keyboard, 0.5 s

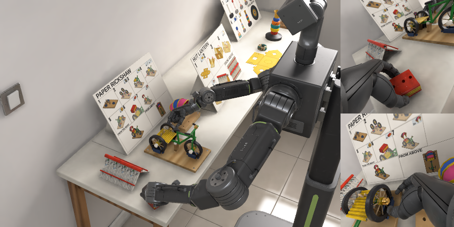R 11 1144 1428, -38 45 -81, -82 24 52, 18, tips 13 18 104, 13 61 105, 5 37 62, -8 34 56, -18 33 49. L -50 1183 1035, 27 94 21, 61 0 -79, 43, tips 13 -11 104, 20 -66 105, 6 -66 105, -9 -35 48, -18 -34 44. Base. Camera 1984, 0 60 80, 100 0 0

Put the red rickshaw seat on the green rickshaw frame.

R> x1 L> a4 r33 w44 k2 q5 j3 x15
